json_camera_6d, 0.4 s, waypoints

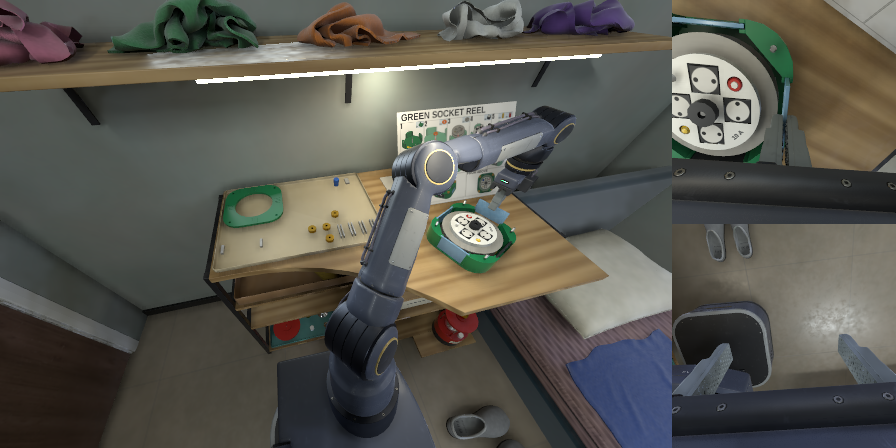R 420 574 103, 0 68 73, 20 72 -67, 110. L 455 -55 643, 2 69 72, 79 -45 42, 3. Base. Head 78 47. Camera 1309, 0 -68 -73
{"right": {"position": [0.420, 0.574, 0.103], "rotation": [0.980, -0.146, 0.136, 0.200, 0.718, -0.667], "gripper": 0.110}, "left": {"position": [0.455, -0.055, 0.643], "rotation": [-0.616, -0.562, 0.552, 0.787, -0.454, 0.417], "gripper": 0.003}, "base": [0.000, 0.000, 0.000], "head": [1.370, 0.821]}

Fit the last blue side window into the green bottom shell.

{"right": {"position": [0.420, 0.574, 0.103], "rotation": [0.980, -0.146, 0.136, 0.200, 0.718, -0.667], "gripper": 0.110}, "left": {"position": [0.457, -0.053, 0.643], "rotation": [-0.617, -0.570, 0.543, 0.787, -0.456, 0.416], "gripper": 0.000}, "base": [0.000, 0.000, 0.000], "head": [1.369, 0.821]}
